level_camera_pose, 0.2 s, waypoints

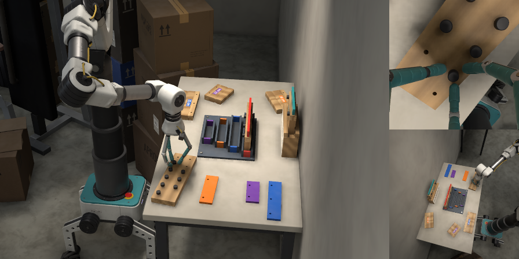R -78 1346 1724, 0 100 0, -99 0 11, 26, tips 0 -19 199, 17 10 200, -17 10 199. Base. Camera 1381, 0 57 82, 100 0 0
R480836681500600500401500511026t500500500i500500500m500500500 B500500500

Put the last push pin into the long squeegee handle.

R480836681500600500401500511018t500505500i495497500m504497500
